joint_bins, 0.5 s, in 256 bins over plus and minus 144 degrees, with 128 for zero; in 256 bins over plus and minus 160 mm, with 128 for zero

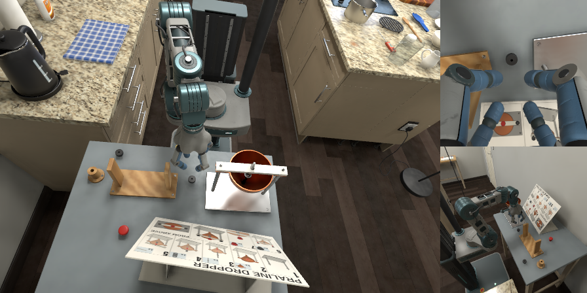R joints 53 -66 -20 121 -1 70 -23, 426 -64 158, 16 5 -99, 78 61 15, 47, tips 0 -33 158, 33 0 158, 0 33 158, -33 0 157. Torso joints 545. Base. Camera 778 -69 846, -51 12 -85, 0 99 14

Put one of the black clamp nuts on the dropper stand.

129 128 128 131 127 124 123 75 128 128 128 128 128 128 128 128 128 128 128 128 128 128 128 128
